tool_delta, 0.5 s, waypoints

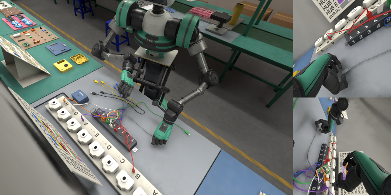R -103 635 574, -51 68 -52, 46 -29 -84, 14, tips 17 27 107, 17 67 107, 6 43 75, -10 40 66, -21 39 59. L 106 790 403, 1 100 0, 55 -1 83, 9, tips 18 -30 106, 18 -64 108, 6 -43 74, -10 -40 66, -22 -39 60. Base. Camera 796, 4 74 67, 100 -6 0

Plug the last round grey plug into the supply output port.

R500500500500500500501t500500500i500500500m500500500r500500500l500500500 L500500513500500500501t500500500i499499500m500500500r500500499l500500500
